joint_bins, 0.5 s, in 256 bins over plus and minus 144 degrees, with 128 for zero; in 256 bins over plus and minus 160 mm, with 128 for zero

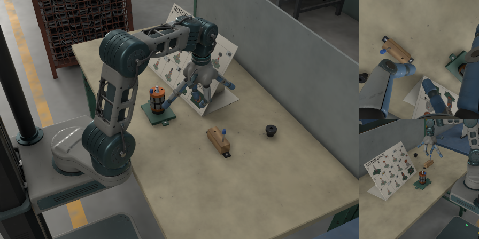R joints 60 -79 11 96 -3 71 -67, 494 -16 181, 1 2 -100, 3 100 2, 25, tips 0 -22 157, 124 0 139, 0 22 158, -124 0 138. Torso joints 594. Base. Camera -5 -918 1024, 32 67 -67, 90 -43 0

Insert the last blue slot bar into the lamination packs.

132 135 137 119 129 128 117 40 128 128 128 128 128 128 128 128 128 128 128 128 129 128 128 128
